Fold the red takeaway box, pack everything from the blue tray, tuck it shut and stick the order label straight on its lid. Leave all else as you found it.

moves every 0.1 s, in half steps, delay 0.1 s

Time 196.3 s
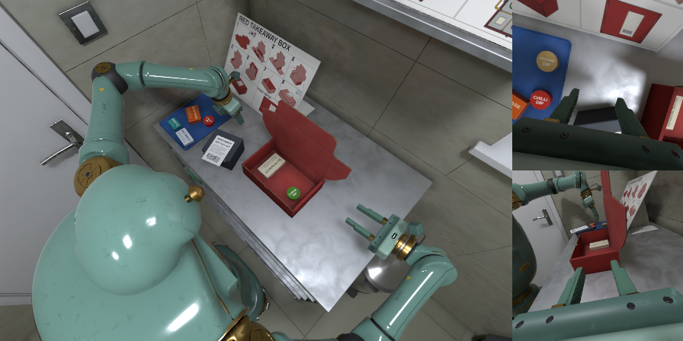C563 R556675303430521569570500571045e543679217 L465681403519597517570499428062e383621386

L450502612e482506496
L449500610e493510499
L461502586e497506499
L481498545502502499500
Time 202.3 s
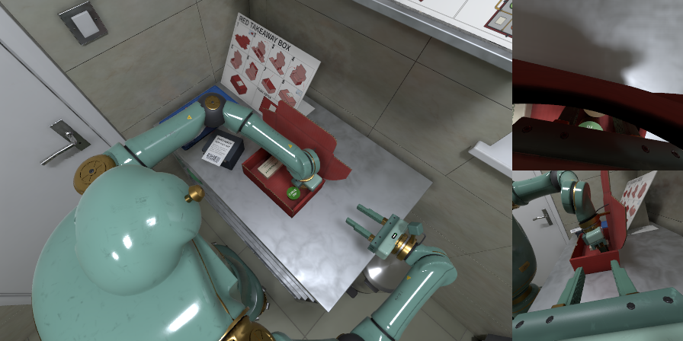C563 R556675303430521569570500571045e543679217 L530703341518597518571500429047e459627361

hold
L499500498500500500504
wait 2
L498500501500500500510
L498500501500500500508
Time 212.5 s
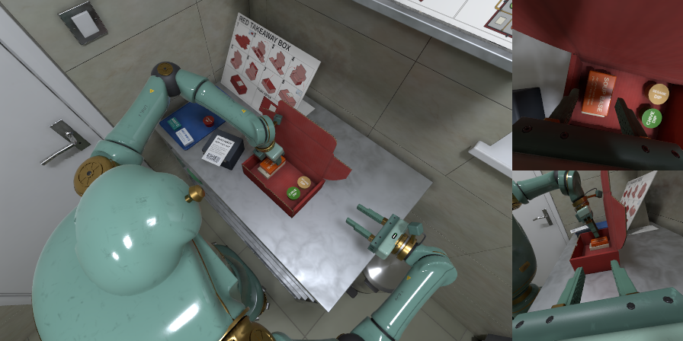C563 R556675303430521569570500571045e543679217 L499687361519596519570500429063e426617382

L413480573498500501500
L403496581
L401498582
L400500583
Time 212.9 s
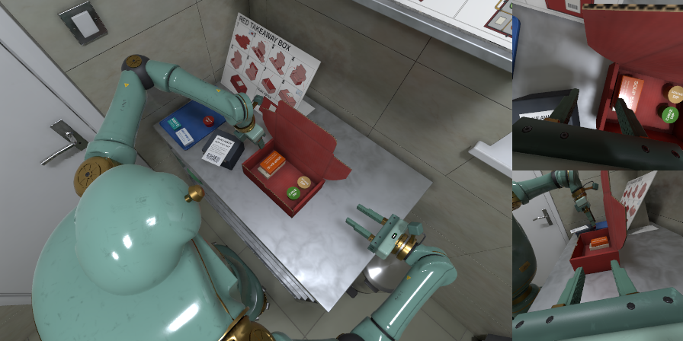C563 R556675303430521569570500571045e543679217 L483680375519597518570499429063e405616387

L401502582
L401504582
L401504582501502502500
L401502582
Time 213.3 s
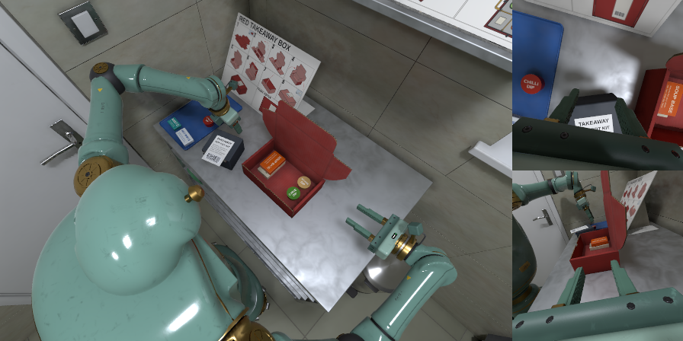C563 R556675303430521569570500571045e543679217 L465681389519597518570499429063e380621385

L403504581500500500500
L403504581
L408504578
L440502549
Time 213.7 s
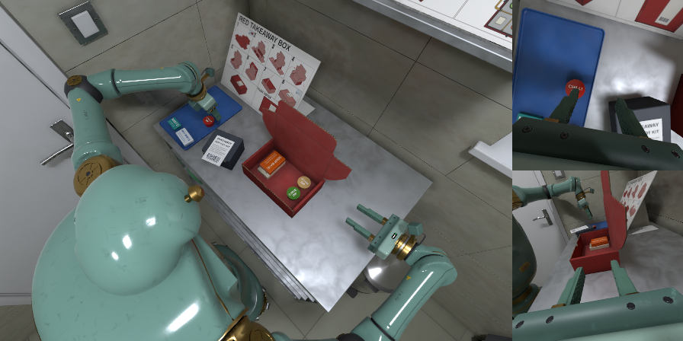C563 R556675303430521569570500571045e543679217 L442682408519597518570499428063e362625378

L479500516
hold
hold
hold
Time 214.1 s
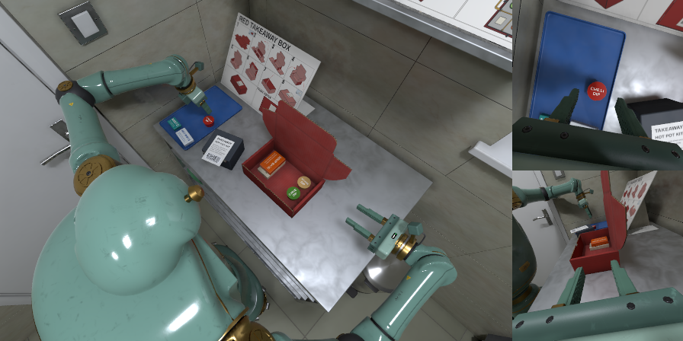C563 R556675303430521569570500571045e543679217 L434682415519597518570500428063e358626376

hold
L502526499500500500506
L503552501
L501562502
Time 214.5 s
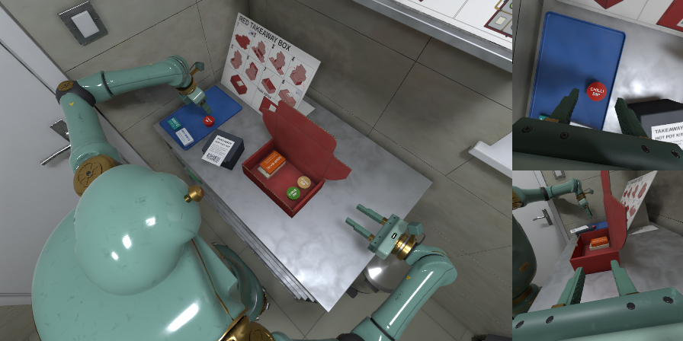C563 R556675303430521569570500571045e543679217 L434684415519597518570500428063e358626376

L500558500
L502550499
L500542500e507500505
L499538498
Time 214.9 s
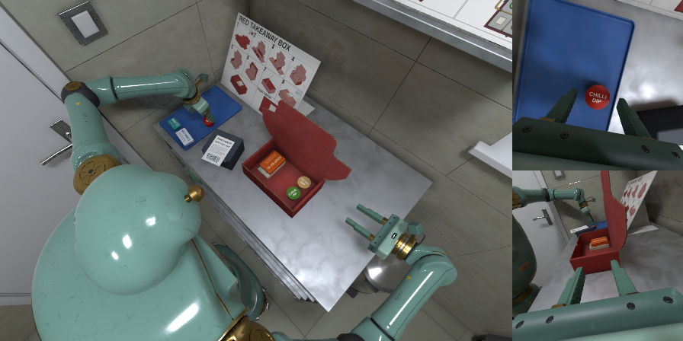C563 R556675303430521569570500571045e543679217 L435696415519597518570500428069e360629377

L500532500
L499520498
hold
L499500498
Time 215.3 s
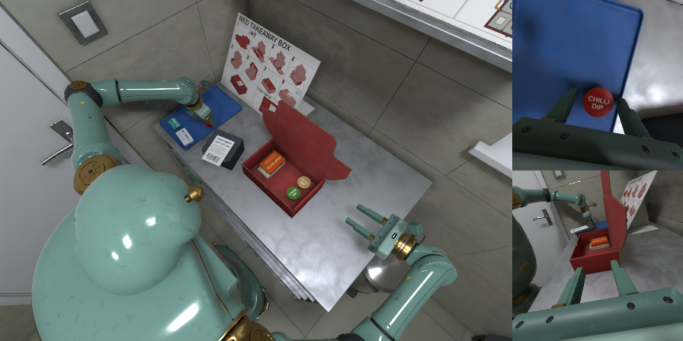C563 R556675303430521569570500571045e543679217 L435703415519597518570500428069e362629378

hold
L500500500500500500472
L500498500
hold
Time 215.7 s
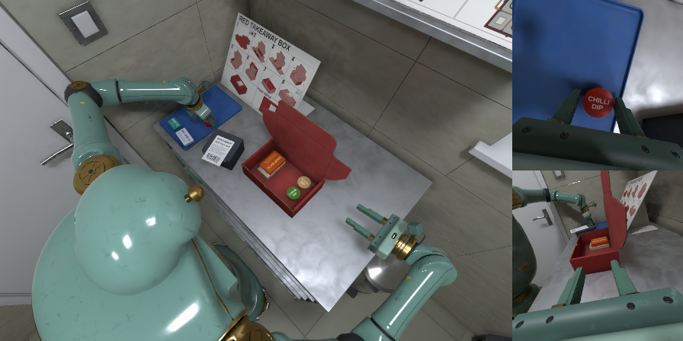C563 R556675303430521569570500571045e543679217 L435703415519597518570500428048e361629378

hold
hold
L499498498500500500493
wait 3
L500462500
L500424500
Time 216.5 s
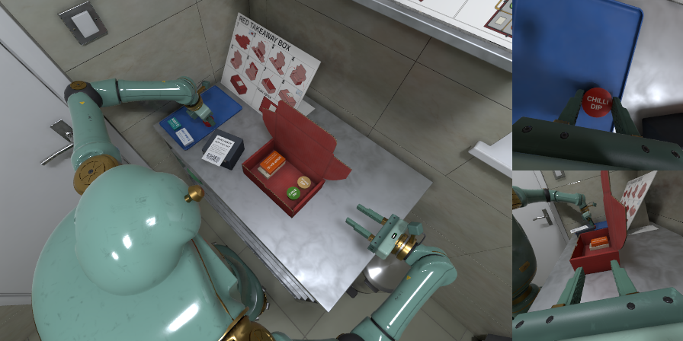C563 R556675303430521569570500571045e543679217 L435703415519597518570500428047e361629378

L501404497
L509408491
L533426468
L558448443
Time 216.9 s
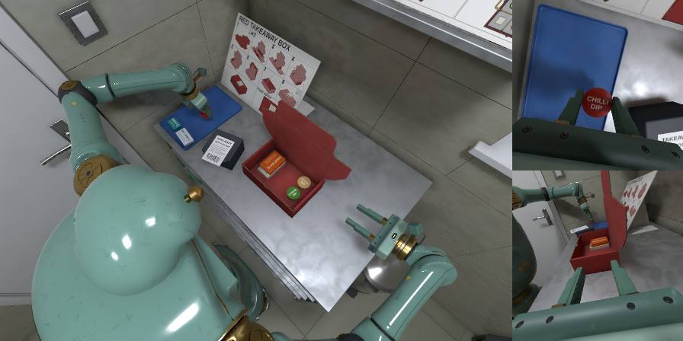C563 R556675303430521569570500571045e543679217 L436686414519596518570500428047e359626377

L575472424
L582490416e561476528
L582500413
L583498415500500500500
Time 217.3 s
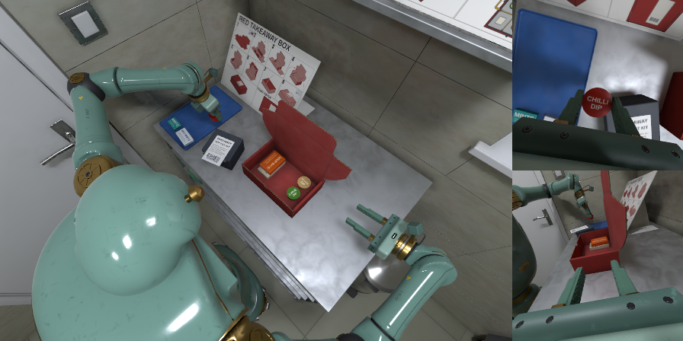C563 R556675303430521569570500571045e543679217 L450679400518597518570500428047e369623381

L583498415
L583498415
L582500413
L582502413
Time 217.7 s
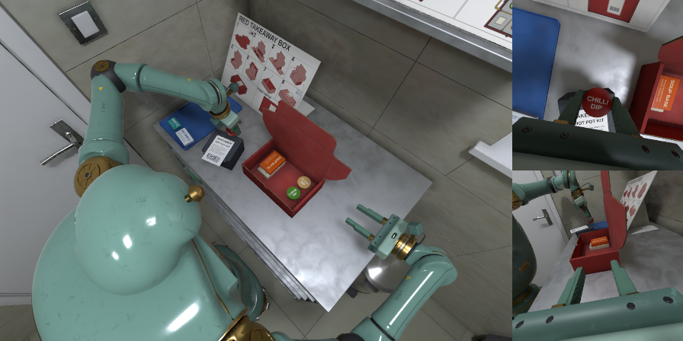C563 R556675303430521569570500571045e543679217 L468679383518597518570501429047e388618386

L585502414
L585502414
L583502415
L582500413
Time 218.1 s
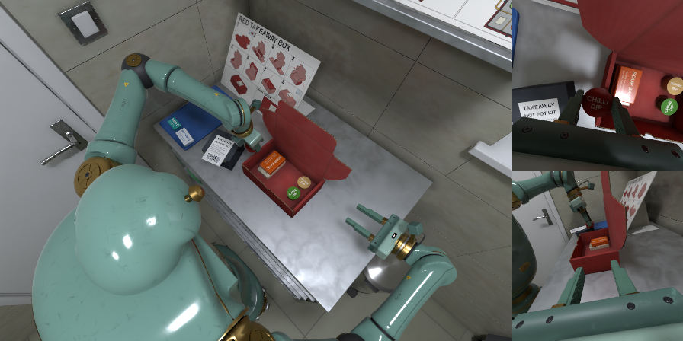C563 R556675303430521569570500571045e543679217 L486680365518597518570500429047e412614386

L583500415
L583500415502500499500
L585502414
L583504415
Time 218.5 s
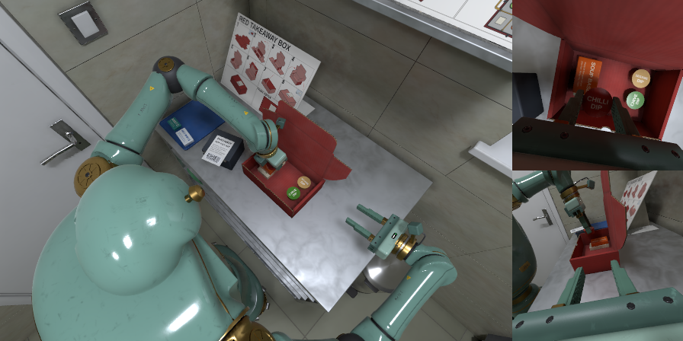C563 R556675303430521569570500571045e543679217 L503680348518597518570501429047e436611377

L571520426
L556538444498500496500
L532558471
L513566491
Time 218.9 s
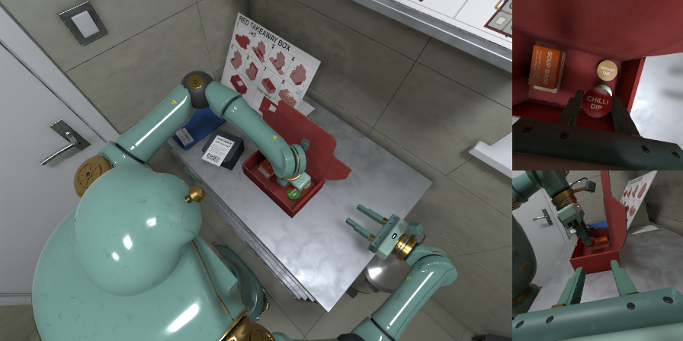C563 R556675303430521569570500571045e543679217 L518685332517597519570501429047e453614365

L500558500
L498540501
L498520501
hold
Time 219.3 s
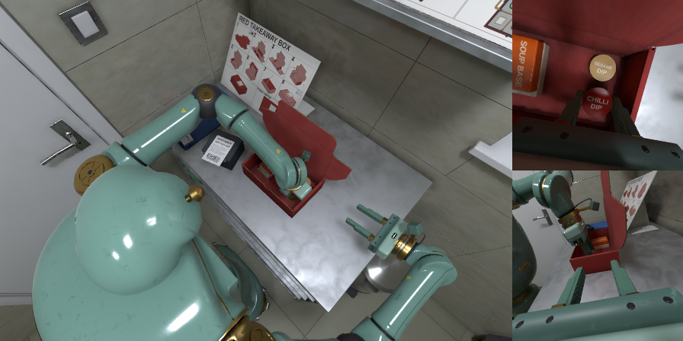C563 R556675303430521569570500571045e543679217 L520696331518597518570500429047e456622363

hold
L498500501
L498500501500500500510
L500500500500500500508
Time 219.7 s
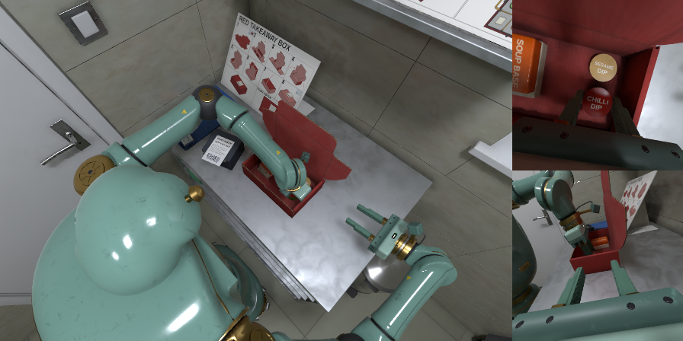C563 R556675303430521569570500571045e543679217 L520697331519597518570500429047e456622364

hold
hold
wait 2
L498492501
L498462501
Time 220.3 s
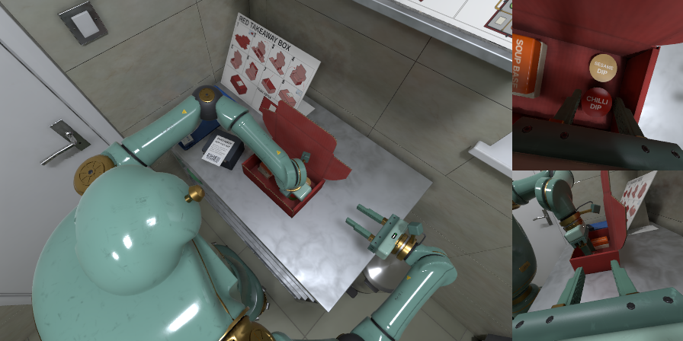C563 R556675303430521569570500571045e543679217 L520697331518597518570500429055e456623364

L495430503
L474420515500494500500
L447430532501488502500
L418460550501484502500
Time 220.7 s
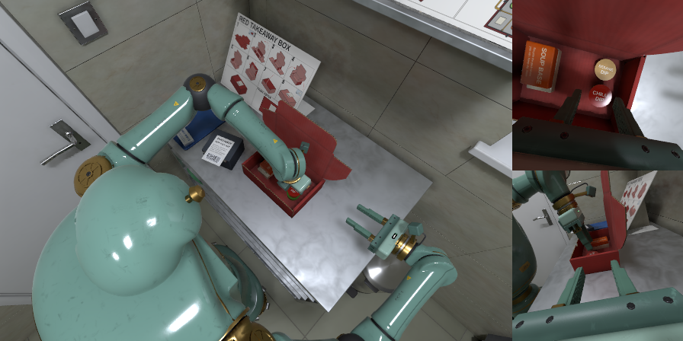C563 R556675303430521569570500571045e543679217 L517684333518597518572499431055e453614365

L398484563501480502500
L389498568500478500500
L386498567500476500500
L386498567499478503500
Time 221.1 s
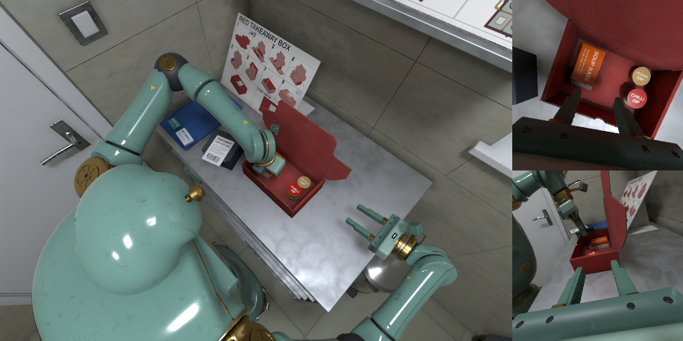C563 R556675303430521569570500571045e543679217 L496681346516596521581499441055e436607376

L385500568499478503500e383502540
L386500567499476503500e377510534
L386498567501476502500
L386498567501470502500
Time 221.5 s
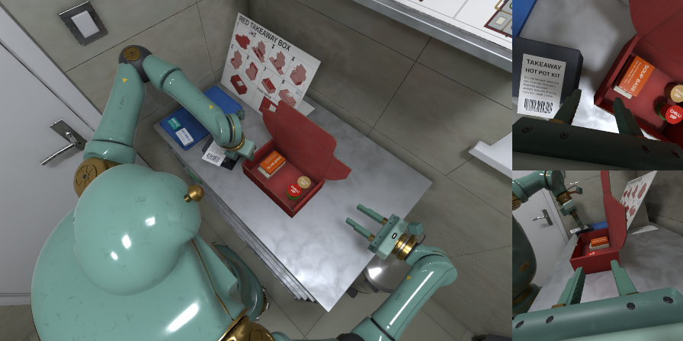C563 R556675303430521569570500571045e543678217 L473680359513597523589499455055e411607384

L386502567501464502500
L389502568502452504500
L389504568500442504500
L392504564499436503500
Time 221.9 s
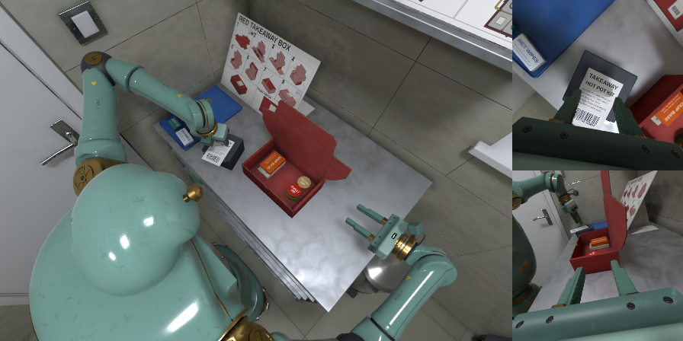C563 R556675303430521569570500571045e543678217 L452680371507596525597499477055e384611384

L393504564501434502500
L395504563501434502500e407552464
L395502563501434502500
L395502563501436502500
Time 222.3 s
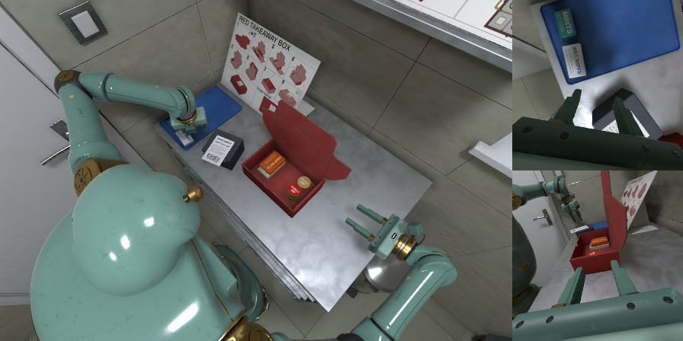C563 R556676303430521569570500571045e543678217 L428681386494597524596499528055e362619378

L401502557502440504500
L435504536502460504500
L474502515
L495500503501496502500
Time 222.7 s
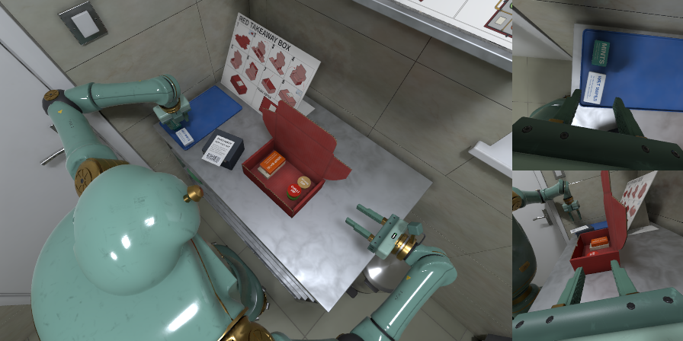C563 R556675303430521569570500571045e543679217 L412682395486597521581500558055e350628370

hold
L498504501500500500510
L498526501
L497550499
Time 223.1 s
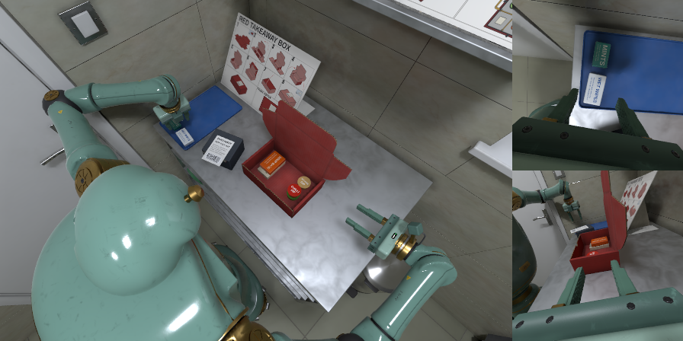C563 R556675303430521569570500571045e543679217 L412683396485597521580500559065e349628370

L496560500
L496558500
L497550499
L499542498
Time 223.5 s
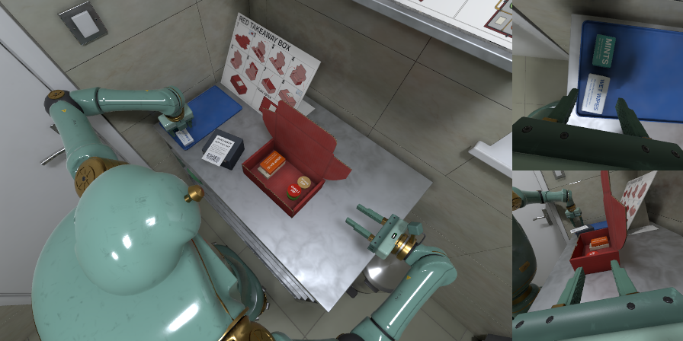C563 R556675303430521569570500571045e543679217 L411695396485597520580500559065e350629370

L499538498
L499534498
L499522498
hold
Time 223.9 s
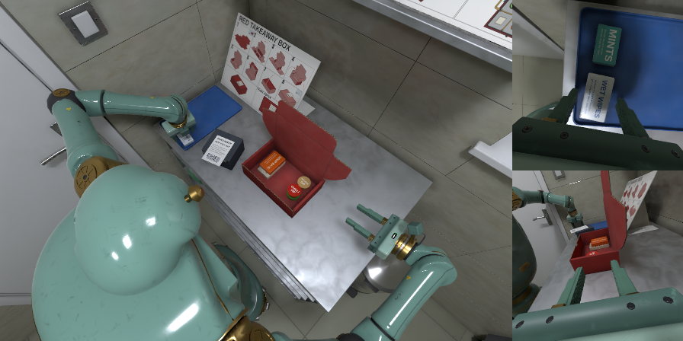C563 R556675303430521569570500571045e543679217 L411703396485597521580500559065e351629371

hold
hold
L500498500500502500472
hold
L500500500500500500500
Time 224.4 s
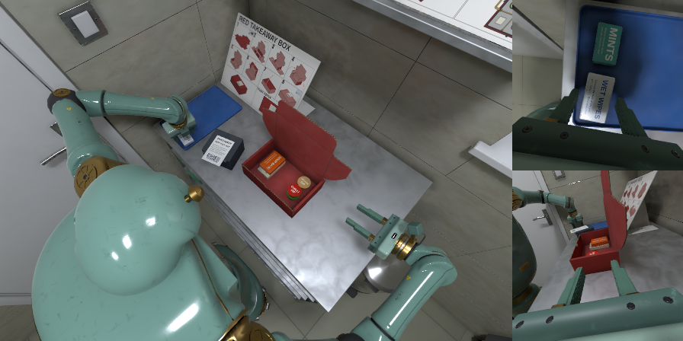C563 R556675303430521569570500571045e543679217 L411703395485597521581500559048e351629371

hold
hold
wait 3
L500462500
L502424499
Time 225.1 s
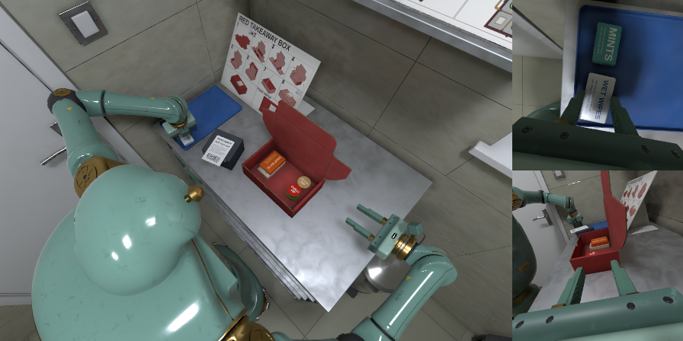C563 R556675303430521569570500571045e543679217 L411703396485597520581500559044e352629371

L503404496500502500500
L510410492500506500500
L538426481501524502500
L570448466499542503500
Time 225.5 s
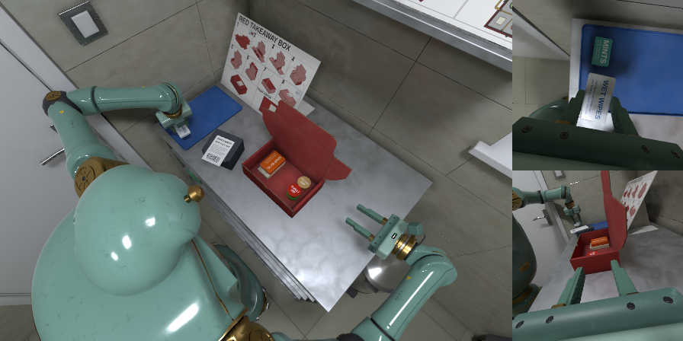C563 R556675303430521569570500571045e543679217 L412686395486597521582499557044e349629369

L593470453499556503500
L602490448499562498500
L603498447499566498500
L602500446499566498500
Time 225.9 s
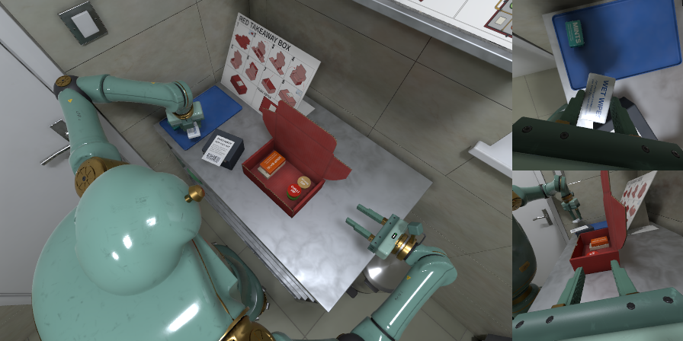C563 R556675303430521569570500571045e543679217 L429679387493596525597501524044e362621378

L606500444499566498500
L608500443499564498500
L608500443497558499500
L608500443496552497500
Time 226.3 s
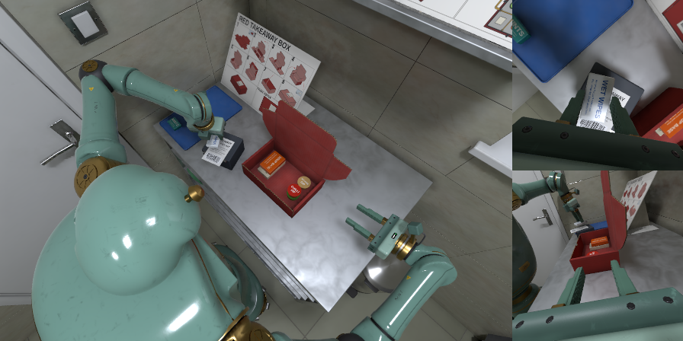C563 R556675303430521569570500571045e543679217 L451679376505596526597501478044e381616385

L609500442498540496500
L609502442501530497500
L609502442499524498500
L610502443499524498500
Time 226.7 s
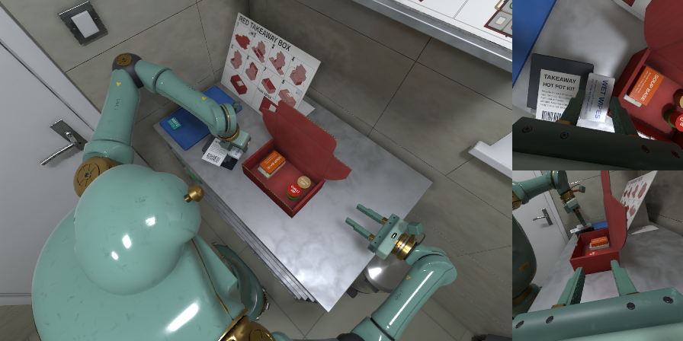C563 R556675303430521569570500571045e543679217 L474680364512597523587501450044e406614386

L610502443499524498500
L609504444501522497500
L602510446500520496500
L594522450500520496500
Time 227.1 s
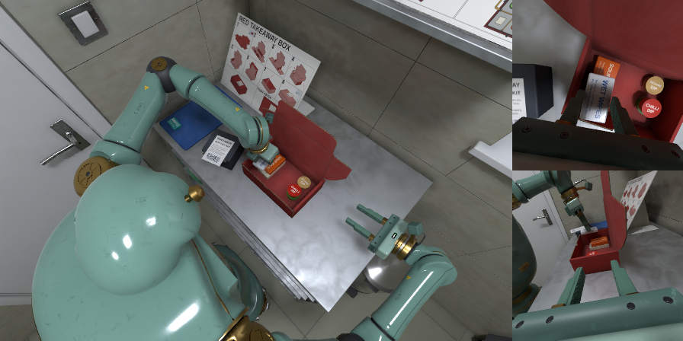C563 R556675303430521569570500571045e543679217 L497681353515597520577501437044e429614381

L564546467499514498500
L534568483499508498500
L511578496
L503576501
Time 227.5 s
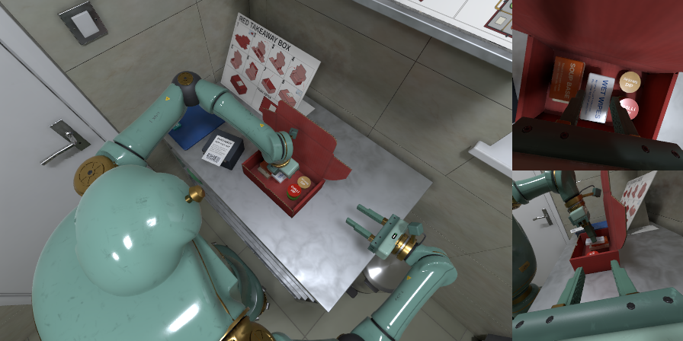C563 R556675303430521569570500571045e543679217 L511689345517597518570501429044e443622375

L501560502
L500542500
L497522499
hold
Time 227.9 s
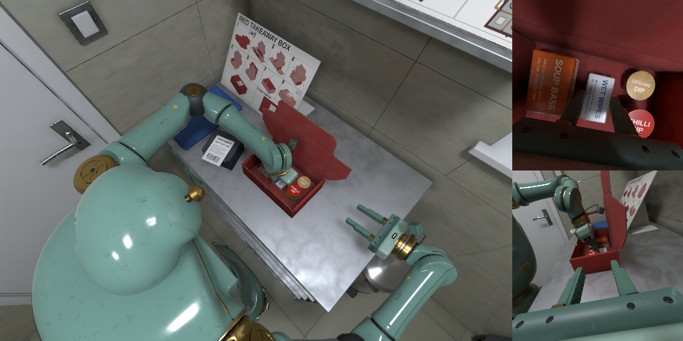C563 R556675303430521569570500571045e543679217 L511701345518597518570500429044e444631374

hold
L500500500500500500500
hold
hold
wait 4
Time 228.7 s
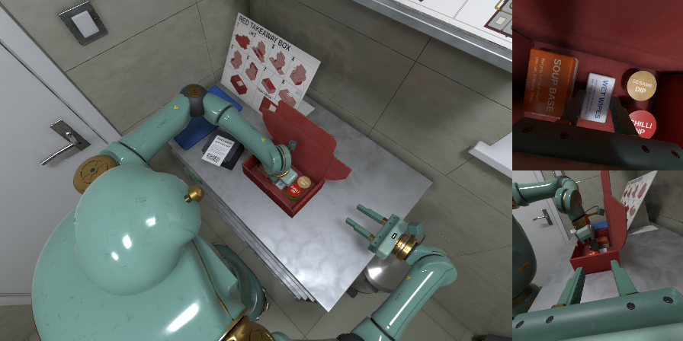C563 R556675303430521569570500571045e543679217 L511703345519597518570500429044e444631374

hold
L500498500500500500510
L500500500500500500508
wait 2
L499498498
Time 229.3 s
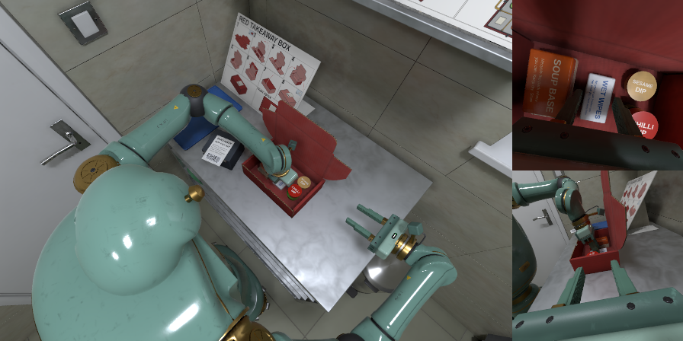C563 R556675303430521569570500571045e543679217 L512703345519597518570500429052e444631374

L497478499
L496446502
L493420504500498500500
L488410507500496500500
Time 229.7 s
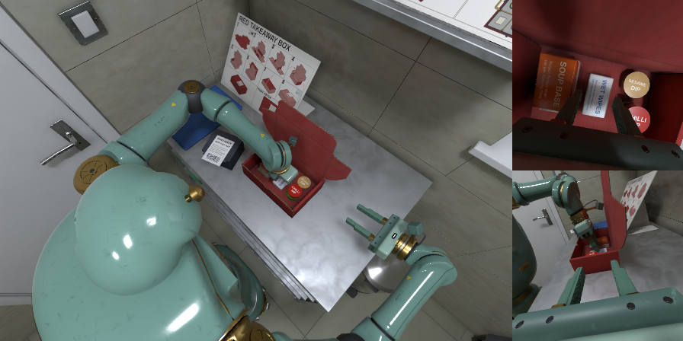C563 R556675303430521569570500571045e543679217 L511696346519597518570500429052e443628375

L464422522501490502500
L433446539499482503500
L407470556498474501500
L394486565500472500500
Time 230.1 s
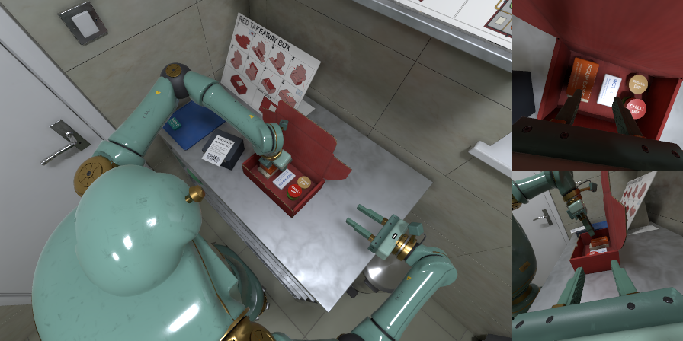C563 R556675303430521569570500571045e543679217 L504682350517597519575500434052e436616378

L388496566501470502500
L388498566501470502500
L390498565499468503500
L390500565499468503500
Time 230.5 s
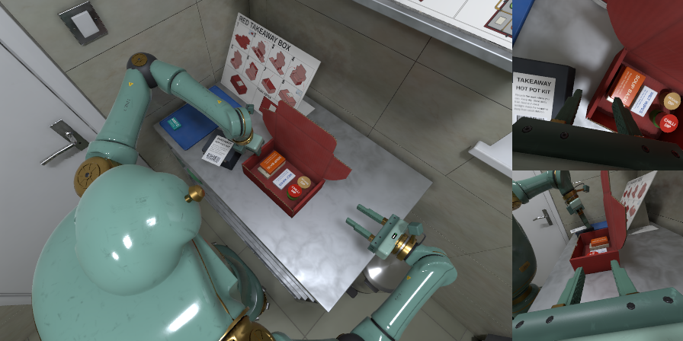C563 R556675303430521569570500571045e543679217 L479680365513596523588499452052e413613385

L388502566501466502500
L388504566501460502500
L388506566501454502500
L389506568499452503500
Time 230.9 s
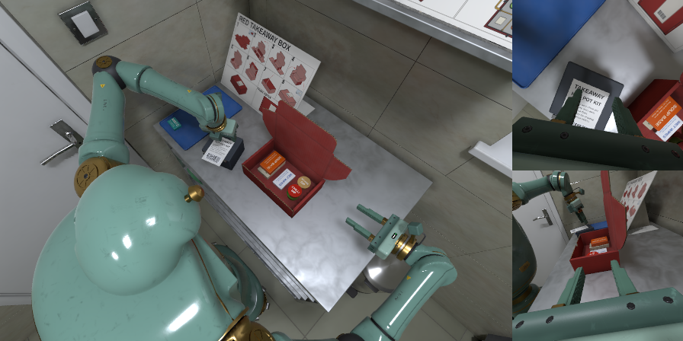C563 R556675303430521569570500571045e543679217 L456681378507597525597499477052e388615386

L388506566501452502500
L388508566501450502500
L388508566501450502500
L388508566501450502500
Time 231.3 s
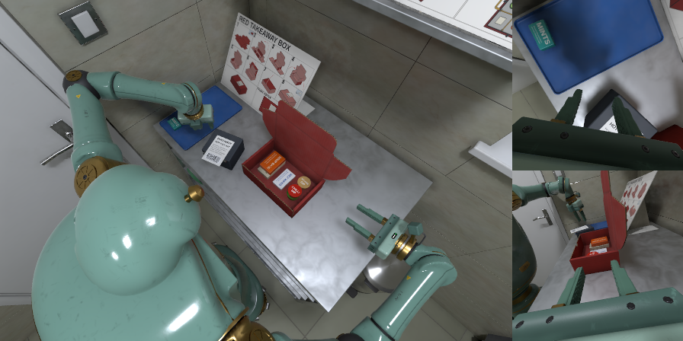C563 R556675303430521569570500571045e543679217 L434682392498597525599499511052e366621380

L390508565501450502500
L390508565501450502500
L388508566501450502500
L390508565501450502500
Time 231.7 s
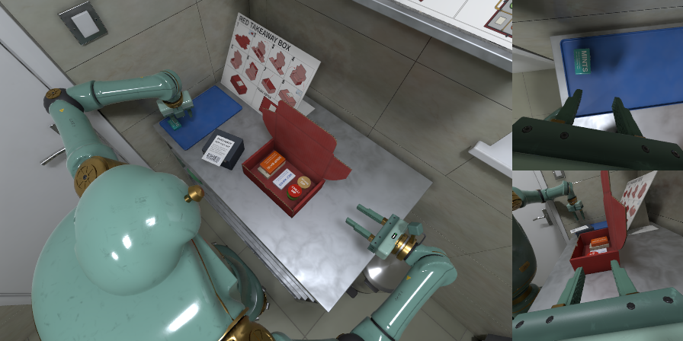C563 R556675303430521569570500571045e543679217 L411684405489597523589499545052e350628371

L414506547501462502500
L458502523
hold
hold
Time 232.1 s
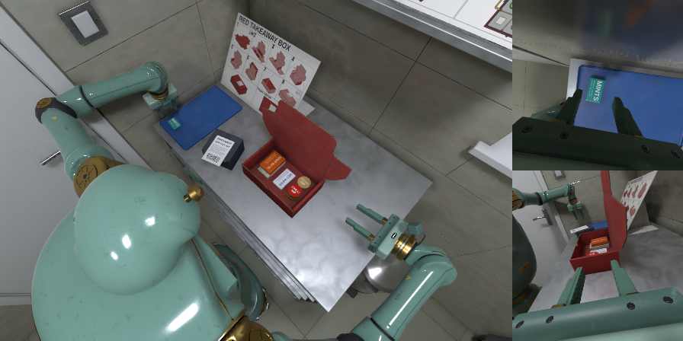C563 R556675303430521569570500571045e543679217 L397685413485597520578499563052e344631365

L497500499
hold
L497506499500498500506
L498526501
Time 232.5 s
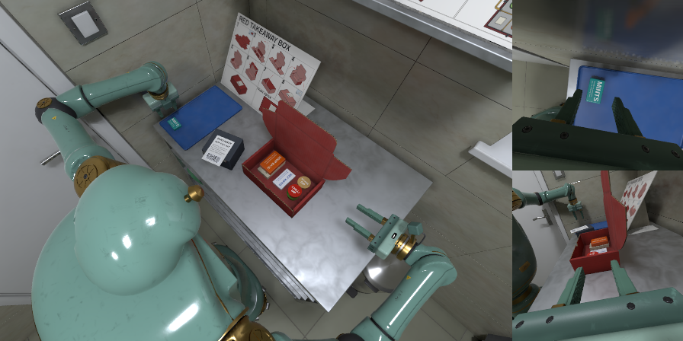C563 R556675303430521569570500571045e543679217 L397685413484597520578500563052e344631365

L496546502
L496554502
L496550502
L498542501
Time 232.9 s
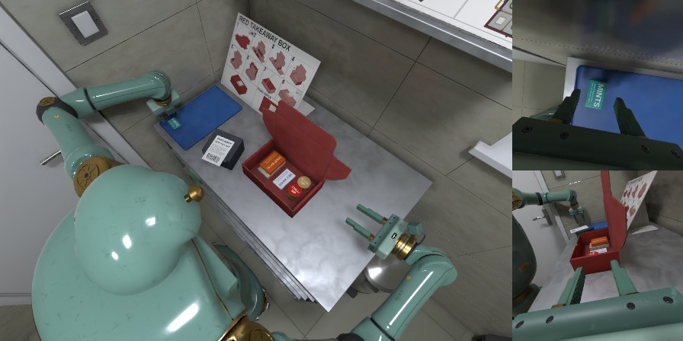C563 R556675303430521569570500571045e543679217 L397694413484597520577500563058e345631365

L500536500
L500534500
L499530498
L499518498
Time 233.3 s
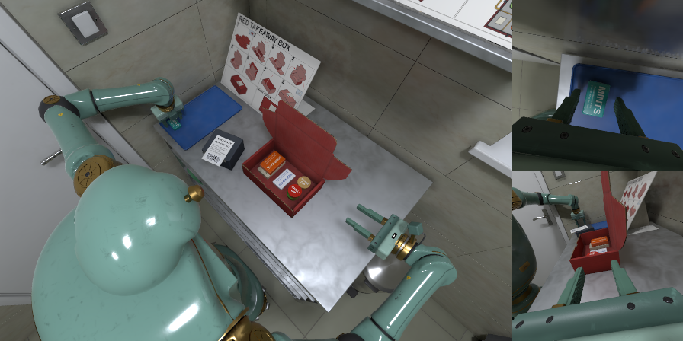C563 R556675303430521569570500571045e543679217 L397702414484597520577500563058e346631367

hold
hold
hold
hold
L500498500500500500472
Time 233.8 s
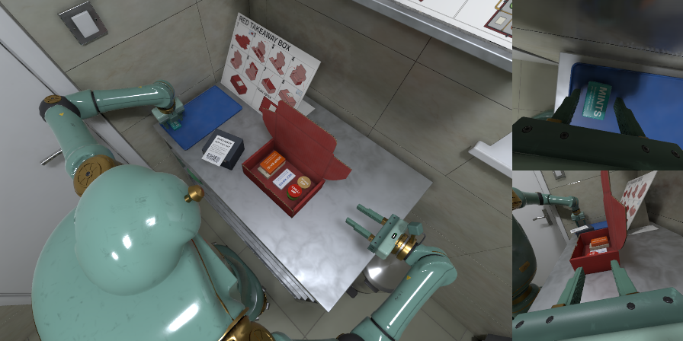C563 R556675303430521569570500571045e543679217 L397704413484597520577500563058e346631367

hold
hold
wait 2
L499500498500502500492
hold
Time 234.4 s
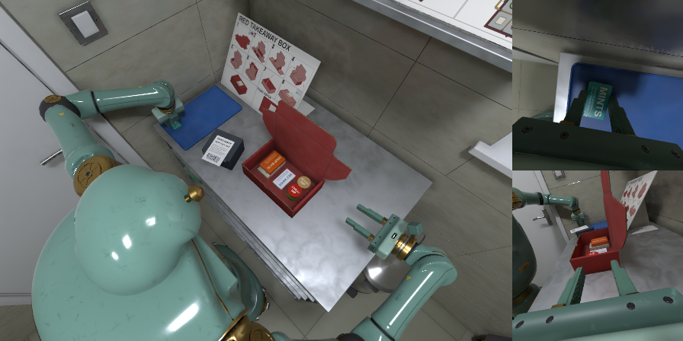C563 R556675303430521569570500571045e543679217 L397704414484597520577500563037e346631367

L499498498500500500500
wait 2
L500500500
hold
L500490500
L500456500
